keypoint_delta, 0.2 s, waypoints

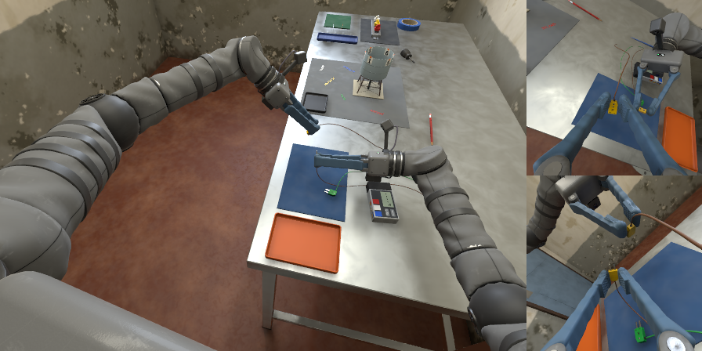R 151 529 501, -94 21 26, 34 56 76, 14. L 133 484 588, 70 70 -13, -2 -17 -99, 14. Camera 1423, 0 76 65, 100 0 0

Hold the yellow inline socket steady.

R500500500505508511495492489 L477528492543434504544435474
